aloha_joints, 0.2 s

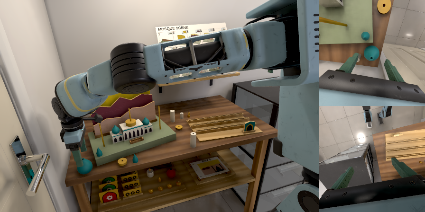R joints 100 38 -82 125 -86 97 -93, 340 -132 279, 0 0 -100, 0 100 0, 110. L joints 82 79 -108 46 -65 62 -134, 295 771 70, 0 0 -100, -100 8 0, 76. Torso joints 504. Base. Camera -337 633 513, 88 -23 -41, -28 -96 -5
[1.438, 1.387, -1.892, 0.800, -1.133, 1.083, -2.341, 0.69, 1.752, 0.667, -1.427, 2.185, -1.496, 1.688, -1.619, 1.00, 0.504, 0.000, 0.000, 0.000]

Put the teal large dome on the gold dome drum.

[1.341, 1.319, -1.888, 0.701, -1.038, 1.042, -2.402, 0.69, 1.752, 0.668, -1.427, 2.186, -1.496, 1.688, -1.618, 1.00, 0.504, 0.000, 0.000, 0.000]
